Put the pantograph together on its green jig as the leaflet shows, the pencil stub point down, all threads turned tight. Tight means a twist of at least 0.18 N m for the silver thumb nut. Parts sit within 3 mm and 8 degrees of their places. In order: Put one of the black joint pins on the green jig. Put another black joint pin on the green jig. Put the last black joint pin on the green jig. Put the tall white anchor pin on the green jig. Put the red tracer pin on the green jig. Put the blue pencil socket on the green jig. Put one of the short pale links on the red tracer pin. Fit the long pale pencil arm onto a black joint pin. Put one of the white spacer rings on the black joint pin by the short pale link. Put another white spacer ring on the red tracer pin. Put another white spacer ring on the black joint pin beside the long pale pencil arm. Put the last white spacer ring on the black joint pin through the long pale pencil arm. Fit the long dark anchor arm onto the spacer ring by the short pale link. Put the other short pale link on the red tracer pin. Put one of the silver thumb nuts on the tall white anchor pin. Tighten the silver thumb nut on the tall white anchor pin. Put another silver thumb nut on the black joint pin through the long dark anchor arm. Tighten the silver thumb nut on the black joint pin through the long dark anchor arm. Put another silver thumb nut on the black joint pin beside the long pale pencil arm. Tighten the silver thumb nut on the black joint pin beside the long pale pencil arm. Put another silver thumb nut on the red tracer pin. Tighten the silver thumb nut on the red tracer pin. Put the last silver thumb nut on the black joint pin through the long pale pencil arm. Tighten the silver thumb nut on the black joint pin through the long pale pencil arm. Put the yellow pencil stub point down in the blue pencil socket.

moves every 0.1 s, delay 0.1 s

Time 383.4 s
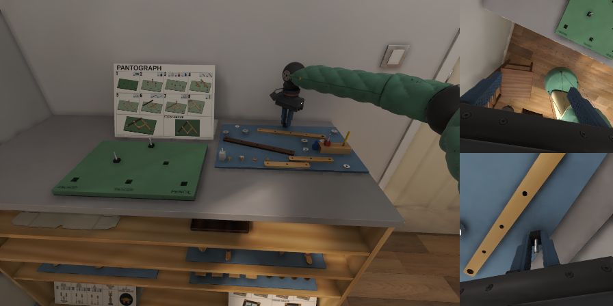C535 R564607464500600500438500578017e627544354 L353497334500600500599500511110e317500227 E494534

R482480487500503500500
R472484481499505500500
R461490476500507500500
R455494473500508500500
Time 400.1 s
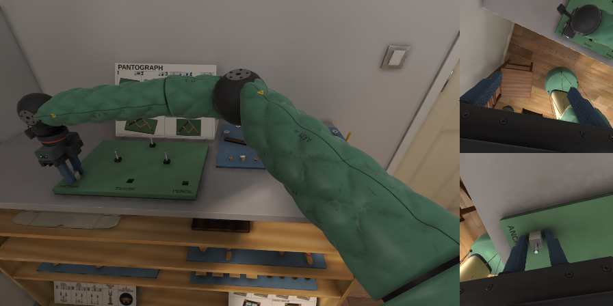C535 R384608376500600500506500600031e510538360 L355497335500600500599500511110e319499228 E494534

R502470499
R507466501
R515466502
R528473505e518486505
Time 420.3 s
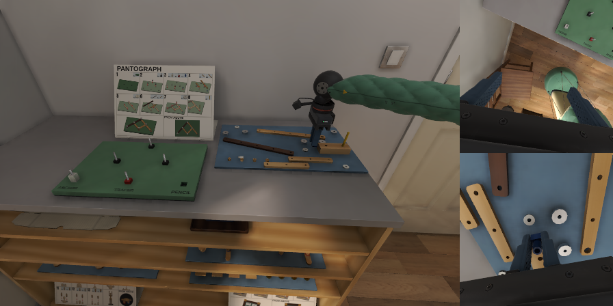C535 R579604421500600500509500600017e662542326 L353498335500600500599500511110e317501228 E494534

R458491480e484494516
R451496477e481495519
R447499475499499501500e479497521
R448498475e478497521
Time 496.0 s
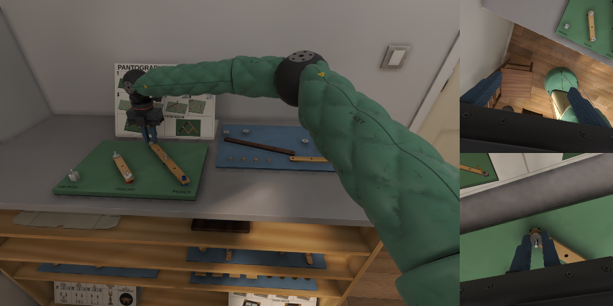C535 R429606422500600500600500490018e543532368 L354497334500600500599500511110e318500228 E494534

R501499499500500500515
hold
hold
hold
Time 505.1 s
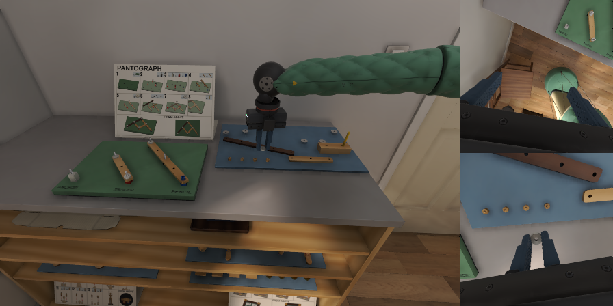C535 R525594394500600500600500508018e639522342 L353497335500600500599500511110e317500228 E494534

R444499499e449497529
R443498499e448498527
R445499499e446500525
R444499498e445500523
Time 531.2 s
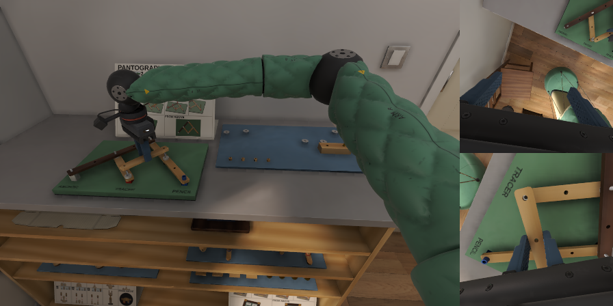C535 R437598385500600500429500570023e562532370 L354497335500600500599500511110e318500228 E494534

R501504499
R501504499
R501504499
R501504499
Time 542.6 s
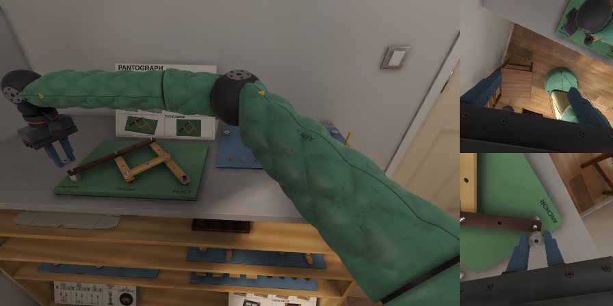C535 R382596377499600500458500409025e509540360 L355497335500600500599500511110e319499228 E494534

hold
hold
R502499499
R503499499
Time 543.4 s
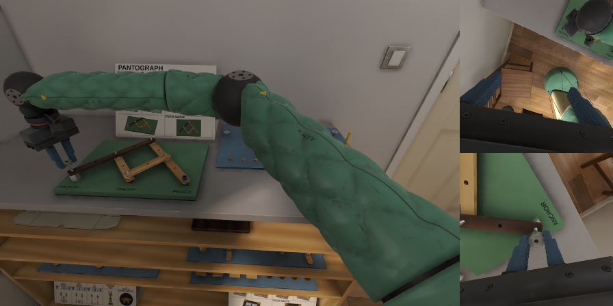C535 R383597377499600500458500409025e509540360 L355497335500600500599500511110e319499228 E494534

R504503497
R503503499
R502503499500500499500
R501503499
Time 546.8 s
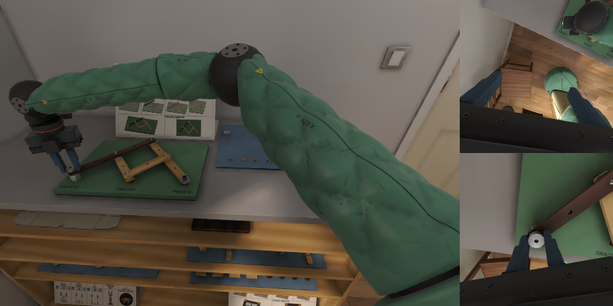C535 R384602376500600499599500514025e508525357 L355497335500600500599500511110e319499229 E494534

R502499499501556499500
R502499499501557499500
R502499499500556499500
R502499499500557499500
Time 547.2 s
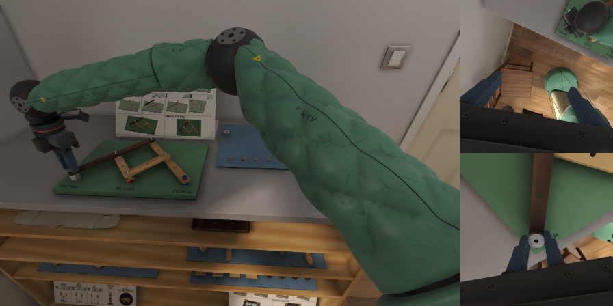C535 R384601376500600499579500438025e507519355 L355497335500600500599500511110e319499229 E494534

R501499499500556499500
R501499499500552499500
R502499499500535500500
R502499499
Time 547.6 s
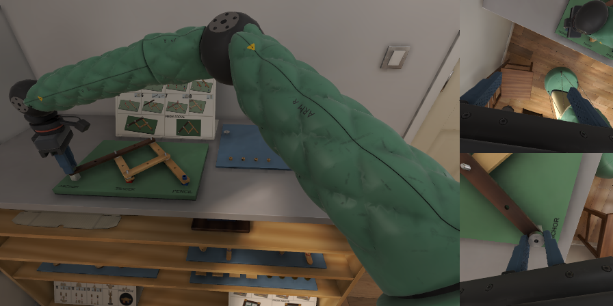C535 R384601376500600499521499402025e505514352 L355497335500600500599500511110e319499229 E494534

hold
hold
R501499499500498500510
R501499499500493500509
R501499499500474500500
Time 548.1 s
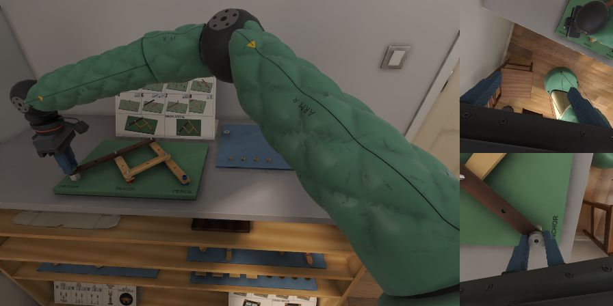C535 R384601376499600499520499402025e505514352 L355497335500600500599500511110e319499229 E494534

R501498499500456500500
R502498499501446500500
R501498499501444500500
R501498499500445500500
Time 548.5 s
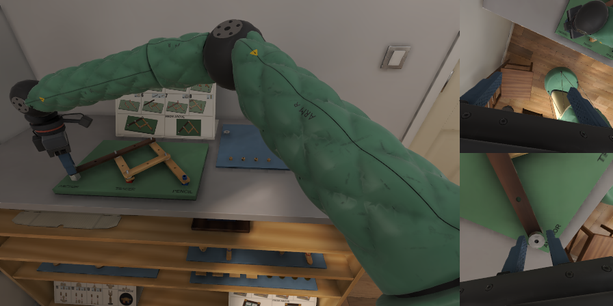C535 R384602376500600499567500426034e507518354 L355497335500600500599500511110e319499228 E494534

R501498499500444500500
R501498499500443500500
R501499498500445501500
R501499499500445501500
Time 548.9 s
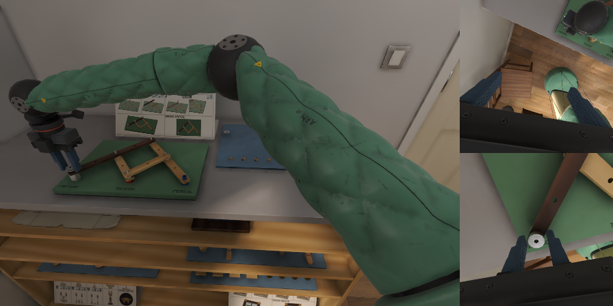C535 R384601376500600500600500497034e508524356 L355497335500600500599500511110e319499228 E494534

R501499500501445500500
R501498499501443500500
R501498499500444500500
R501498499500444500500
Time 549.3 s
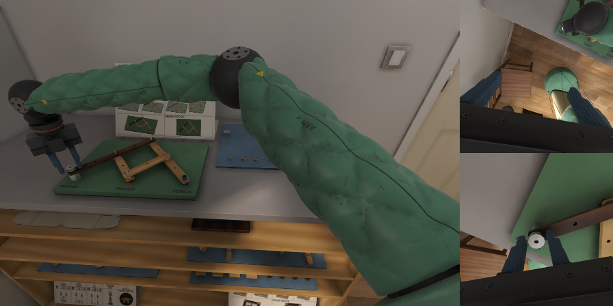C535 R384601376500600500572500569034e509529358 L355497335500600500599500511110e319499228 E494534

R501498500500444501500e494513500
R502498499500444501500
R502498499500444500500
R501499499500445500500
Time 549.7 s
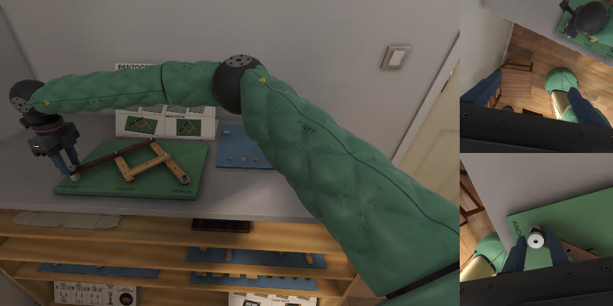C535 R384601376499600500500500600034e510533359 L355497335500600500599500511110e319499228 E494534

R500499499500445500500
R501498499500444500500
R501498498500445500500
R501498499500444501500
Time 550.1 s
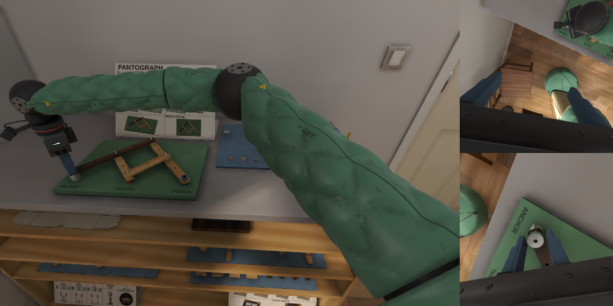C535 R384601376500600500429500571034e510537360 L355497335500600500599500511110e319499228 E494534

R501498499500444501500
R501498499500444500500
R501499499500445500500
R501499499500444500500
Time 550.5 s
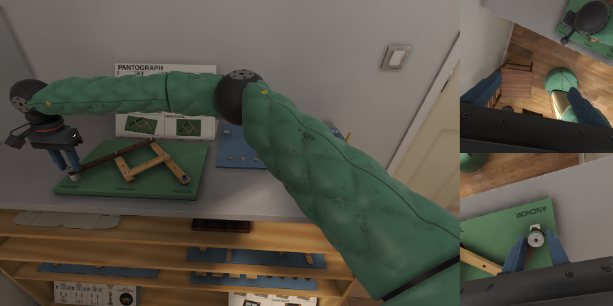C535 R384601376499600499400499498034e510540360 L355497335500600500599500511110e319499228 E494534

R501498499501448500500
R501498499501467500500
R501498499500486500500
hold
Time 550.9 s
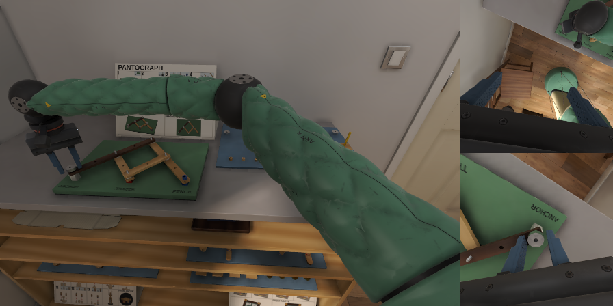C535 R383601376500600500424500435034e510542360 L355497335500600500599500511110e319499228 E494534

hold
R501498499500503500466
R501498499500508500500
R502498499500525500500
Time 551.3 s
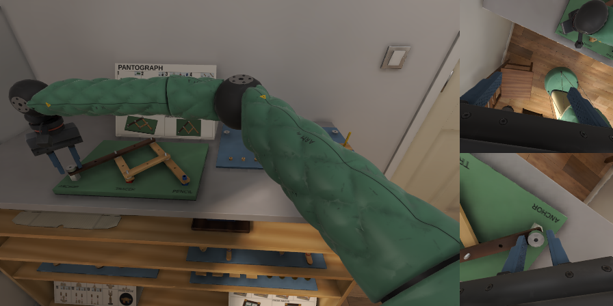C535 R383601376500600499424500435034e510542360 L355497335500600500599500511110e319499228 E494534

R502498499500543500500
R501498499501554500500
R501498499501555500500e492497496
R501499499500555501500
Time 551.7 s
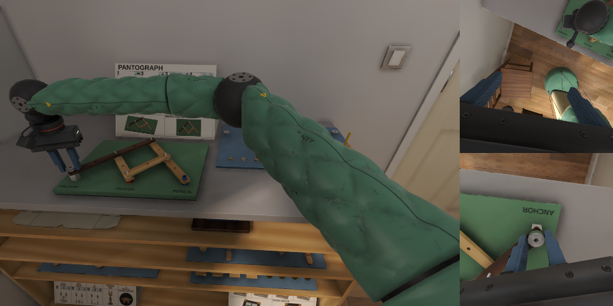C535 R384601376500600500402500482025e510541360 L355497335500600500599500511110e319499228 E494534

R501499499500556501500
R501498499500556500500
R500498499500556500500
R500499499501555500500e491496495
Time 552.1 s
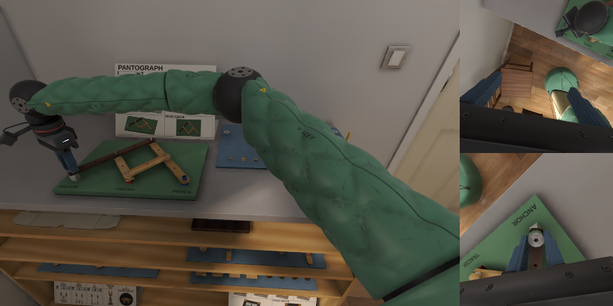C535 R384602376500600500419500558025e510538360 L355497335500600500599500511110e319499228 E494534

R500499499501556501500
R501499499501555501500
R501499499500556501500
R501499500500555500500
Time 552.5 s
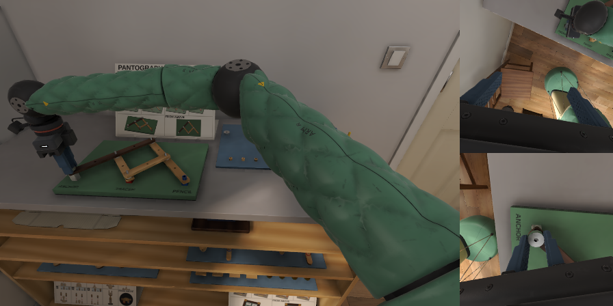C535 R383602376500600500495500600025e509533359 L355497335500600500599500511110e319499229 E494534

R501499500500555500500
R501499499501555500500
R501499499501556500500e491493494
R501499499501557500500
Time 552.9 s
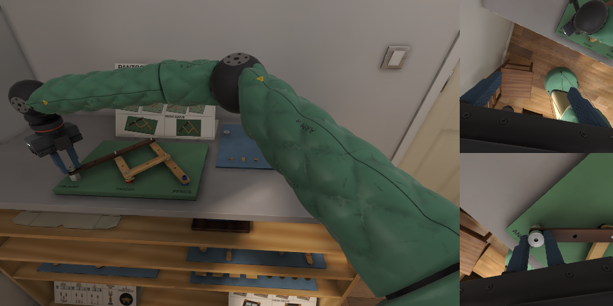C535 R384602376501600500560500580025e509531358 L355497335500600500599500511110e319499228 E494534

R501499499500557500500
R501499499500556500500
R501499499500555500500
R501499499501556500500
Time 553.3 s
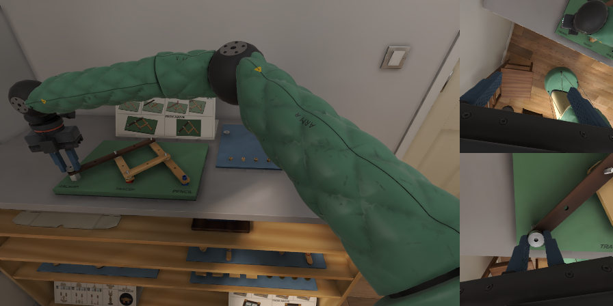C535 R384602376501600499600499502025e507524356 L355497335500600500599500511110e319499229 E494534

R501499499501556500500
R501499499501555500500
R501499500500555500500
R501499500500555500500
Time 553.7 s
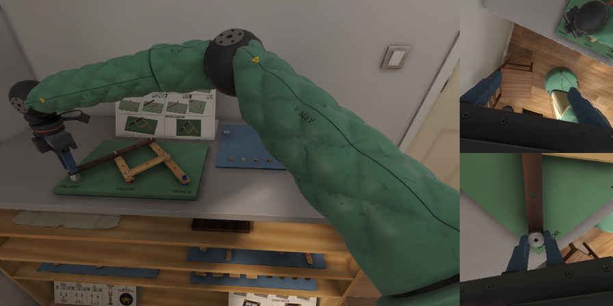C535 R384602376501600499577499436025e506520355 L355497335500600500599500511110e319499229 E494534

R501499500500553500500
R501499499501535500500
hold
hold
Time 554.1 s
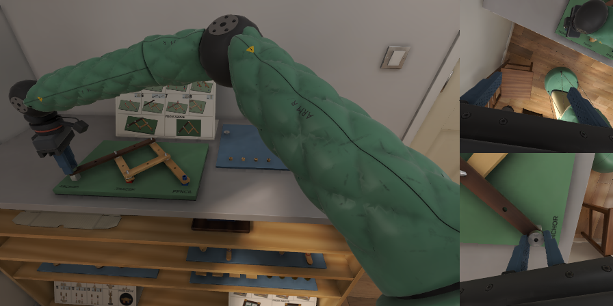C535 R384602376501600499518499402025e505515352 L355497335500600500599500511110e319499229 E494534

R501499500500500501500
hold
R501499499500500501510
R501499499500498500509
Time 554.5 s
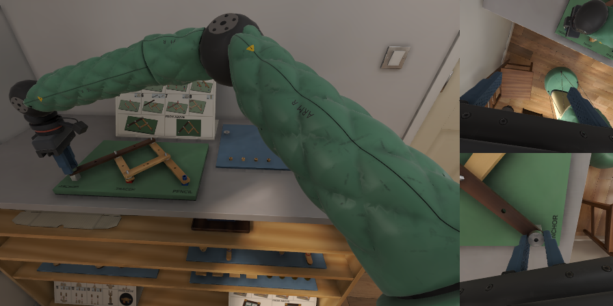C535 R384602376500600499518499402025e505515352 L355497335500600500599500511110e319499229 E494534

R501499499500493500500
R501498499500475501500
R502498499500456501500
R502498500500446500500
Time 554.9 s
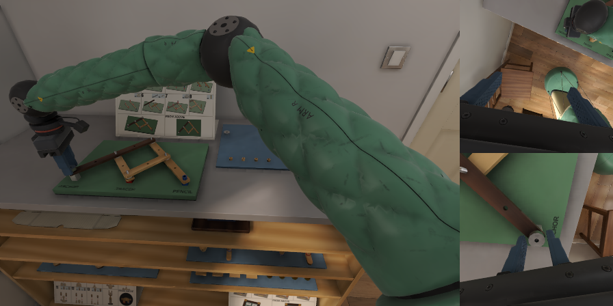C535 R384602376500600499533499406034e506517353 L355497335500600500599500511110e319499228 E494534

R501498499500445500500
R501498499500444501500
R501498499500444501500
R501499499500444501500
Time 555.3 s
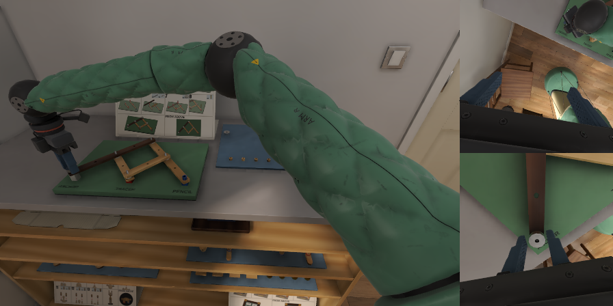C535 R384602376500600499594499466034e508524356 L355497335500600500599500511110e319499228 E494534

R501499499500445500500
R501499499500445500500e493516500
R501498499500444500500
R501498498500445501500
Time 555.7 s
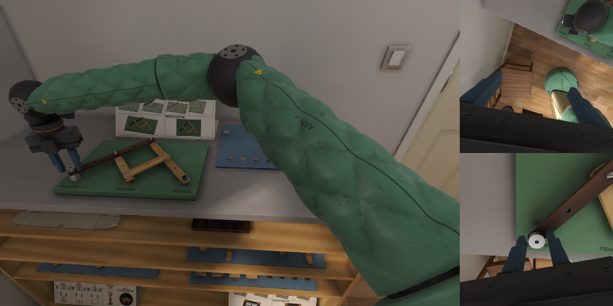C535 R384602376501600499590499543034e508528357 L355497335500600500599500511110e319499228 E494534

R502498499500443501500
R502499499500444500500
R501498500500445500500
R501499499500445500500
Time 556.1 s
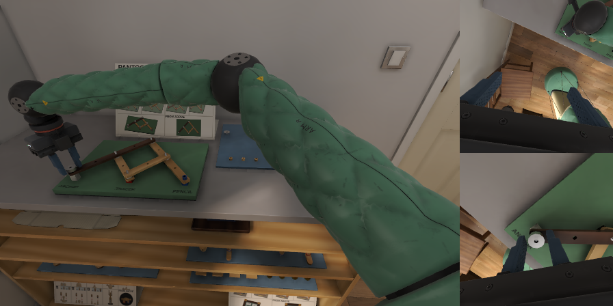C535 R384602376501600500541500591034e509532358 L355497335500600500599500511110e319499228 E494534

R501498499500444501500
R501498499499444500500
R502498500500443500500
R501499499500445500500
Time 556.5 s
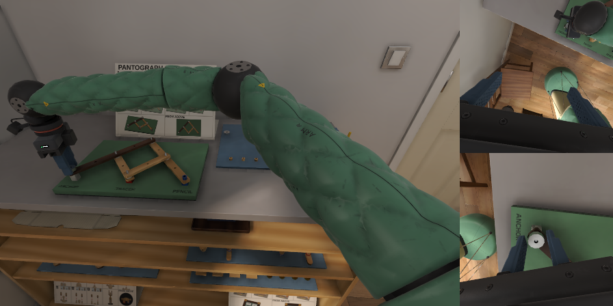C535 R384602376501600500454500589034e509537359 L355497335500600500599500511110e319499228 E494534

R501499499500444501500
R501498499499444500500
R501498499500444500500
R501498498500445500500
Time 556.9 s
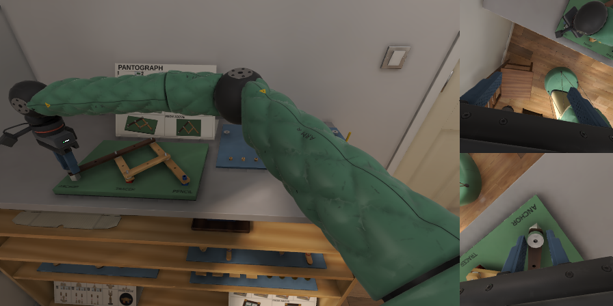C535 R384602376500600500407500538034e510539360 L355497335500600500599500511110e319499228 E494534

R501499499500445500500
R501498499499444500500
R501498499499448500500
R501498499500467500500
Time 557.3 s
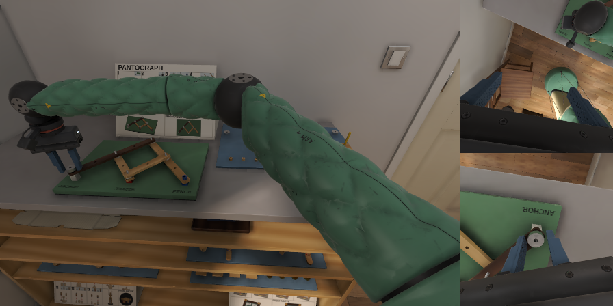C535 R383602376500600500408500460034e510542360 L355497335500600500599500511110e319499228 E494534

R501499499500487500500
hold
hold
R502498499501502501466
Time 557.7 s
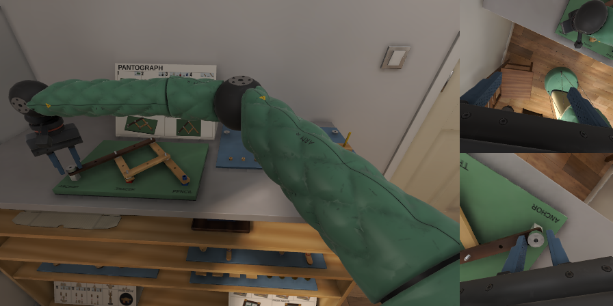C535 R383602376500600499424500435034e510543360 L355497335500600500599500511110e319499228 E494534

R502498499501507501500
R502498499500525500500e492498496
R501498499500544500500
R501498499500554500500
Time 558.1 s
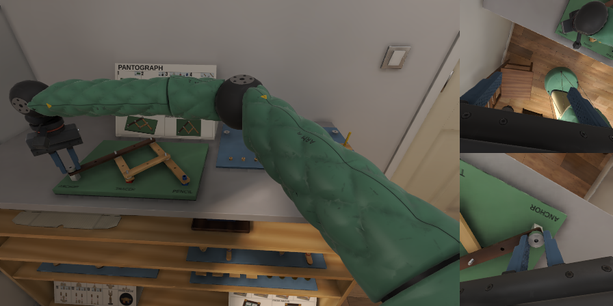C535 R384602376500600500415500447024e510541361 L355497335500600500599500511110e319499228 E494534

R501498499500556500500
R501498499500556500500
R501498499500555500500
R501498499500556500500
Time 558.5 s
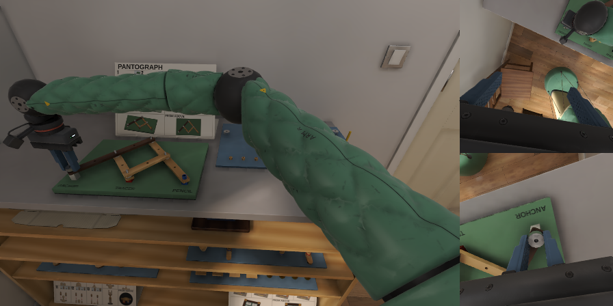C535 R384601376500600500403500522024e510538360 L355496335500600500599500511110e319499228 E494534

R501498499501555500500
R501498499501556500500
R501498499501555500500
R501498500500555500500
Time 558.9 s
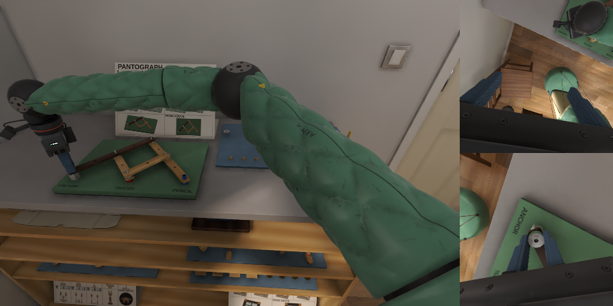C535 R384601376501600500457500590024e509535359 L355496335500600500599500511110e319499228 E494534

R501498500500556500500
R501498499501556501500
R501498499501555500500
R501498499501555500500
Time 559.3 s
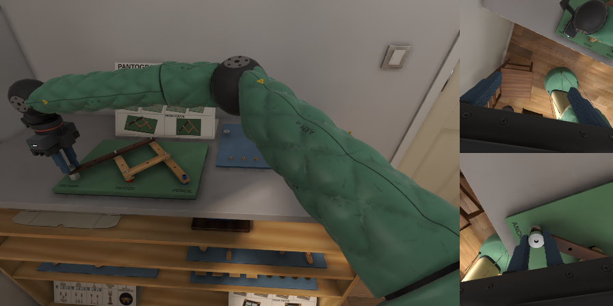C535 R384601376501600499525500597023e509532359 L355496335500600500599500511110e319499228 E494534

R501498499501555500500
R501498499501556500500
R501498499500555500500
R501498500500555500500
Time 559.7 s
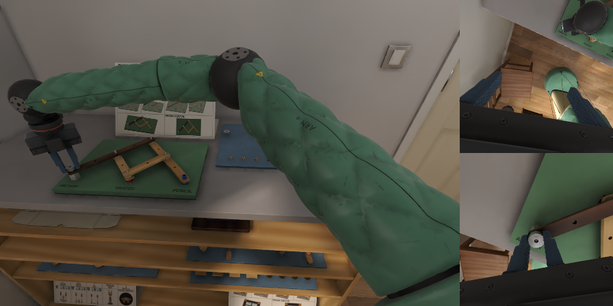C535 R384601376501600499587499549023e508528357 L355496335500600500599500511110e319499228 E494534

R501498499501556500500e490492494
R501498499501557500500
R501499499501555500500
R501499500501555500500
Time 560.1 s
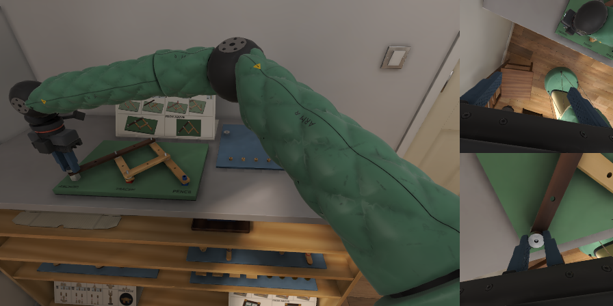C535 R384602376501600499596499472023e507524356 L355497335500600500599500511110e319499228 E494534

R501498500500555500500
R501498500500556500500
R501498499501552500500
R501498499501533500500
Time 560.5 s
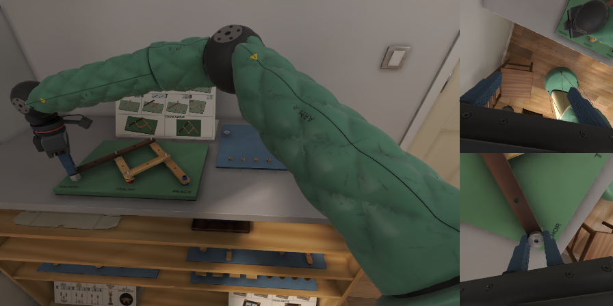C535 R384602376500600499547499412023e506519354 L355497335500600500599500511110e319499228 E494534

hold
R501498500500502500500
hold
R501498500500500501511
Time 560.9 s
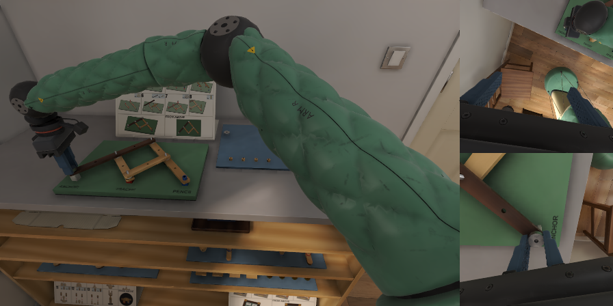C535 R384602376501600499519499402023e505516353 L355497335500600500599500511110e319499228 E494534

R501499499501498501500
R501499499501493501500
R501498499500475500500
R502498499500456500500
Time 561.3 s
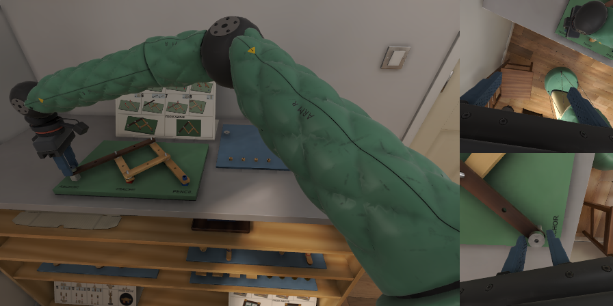C535 R384602376500600500527500404034e506517353 L355497335500600500599500511110e319499228 E494534

R502498499500447500500
R502499499500445500500
R501498499500444500500
R501498499500445500500
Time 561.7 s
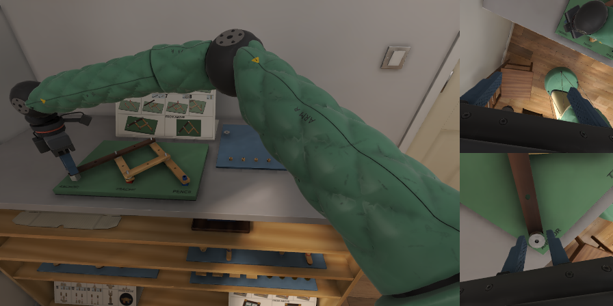C535 R384602376500600499580499440034e507522355 L355497335500600500599500511110e319499228 E494534

R501498498500444501500
R501499499500445501500
R501499499500444500500
R501498499500444500500
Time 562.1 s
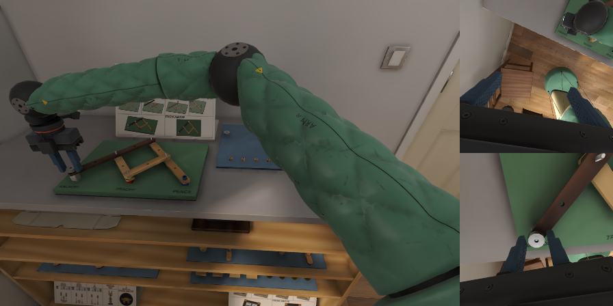C535 R384602376500600500597500525034e508529358 L355497335500600500599500511110e319499228 E494534

R501498499500444500500
R502499499500445500500
R502498499500445500500
R502498499499444500500
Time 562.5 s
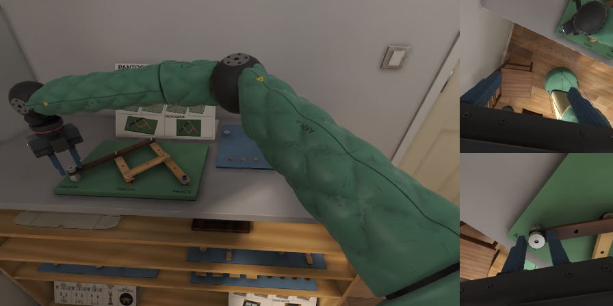C535 R384602376501600500558500581034e509532358 L355497335500600500599500511110e319499228 E494534

R501498499499444501500
R501498499500444501500e493511499
R501498499500444500500
R501498499500445500500
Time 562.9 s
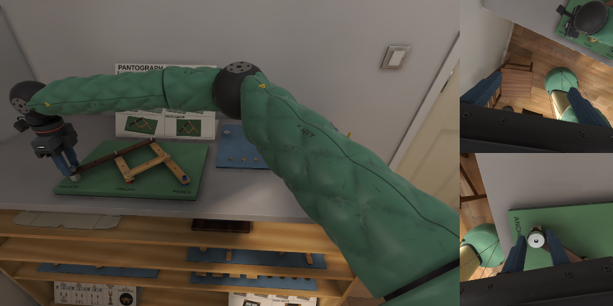C535 R384602376500600500481500598034e510535359 L355497335500600500599500511110e319499228 E494534

R501498499500444500500
R502499499500444501500
R502498499500444501500
R501498500500444500500
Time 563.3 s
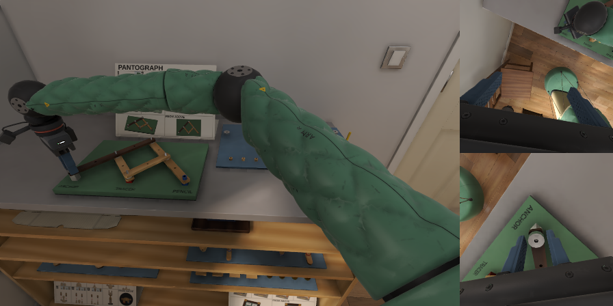C535 R384602376500600500417500555034e510538360 L355497335500600500599500511110e319499228 E494534

R500498499500445500500
R501499498500445500500
R502499499500445500500
R501498499500448500500
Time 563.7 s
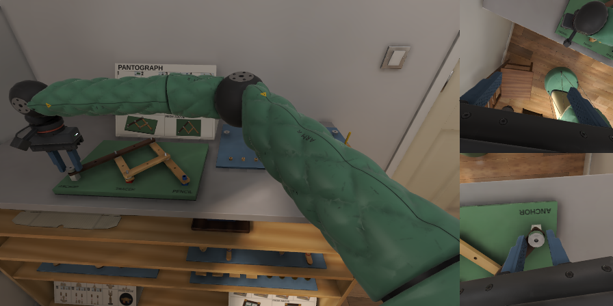C535 R384602376500600500402500479034e510541361 L355497335500600500599500511110e319499228 E494534

R501498499500465500500
hold
hold
R501498499500500500500
